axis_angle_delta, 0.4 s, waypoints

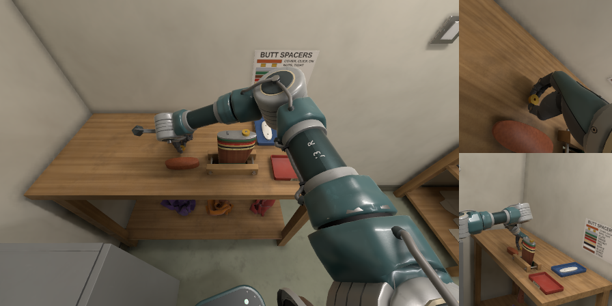R 664 20 845, 0 1 -100, 96 -27 0, 18, tips 15 31 124, 23 63 125, 6 65 125, -10 43 56, -22 42 51. Base. Head -18 48. Camera 139 -17 1365, 63 -21 -75, -30 -95 1

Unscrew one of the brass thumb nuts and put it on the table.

position: -0.1 0.0 -1.3; rotation: 0.32 -0.89 -0.33 0.2; gripper: 0.3; thumb: 0.1 0.7 -0.2; index: 0.0 -0.4 -0.2; middle: 0.0 -0.4 -0.2; ring: 0.1 -0.1 0.0; little: 0.0 0.0 0.0
base: 0.0 0.0 0.0
head: 0.1 0.0
